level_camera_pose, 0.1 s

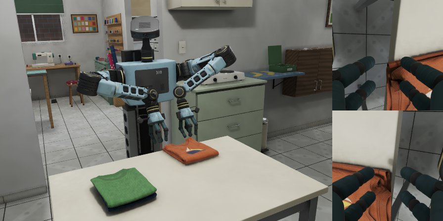R -46 497 1234, 21 91 -35, -46 41 79, 32, tips 19 -24 131, 19 24 131, -19 24 131, -19 -25 131. L 106 506 1324, 20 91 -35, 46 -41 -79, 31, tips 19 24 131, 19 -24 131, -19 -25 131, -19 25 131. Base. Camera 548, -1 27 96, 100 4 0
R488624558521591465454541579032t500500500i500500500m500500500r500500500 L526627581520591465546459421031t500500500i500500500m500500500r500500500 B500500500

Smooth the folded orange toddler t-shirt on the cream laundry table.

R488622560517594469453535581032 L525624583517594469547465419031t500499500
